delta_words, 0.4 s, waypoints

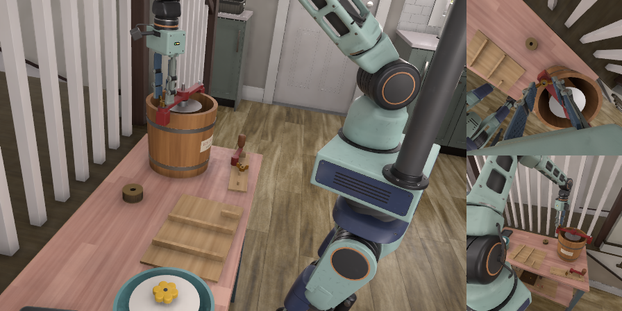R -152 397 1061, 0 100 0, -72 0 70, 40. Base. Camera 685, 5 47 88, 99 -11 0

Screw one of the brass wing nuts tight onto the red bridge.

R left 2 down 2 near 1 cw 55 close 11 B500500500
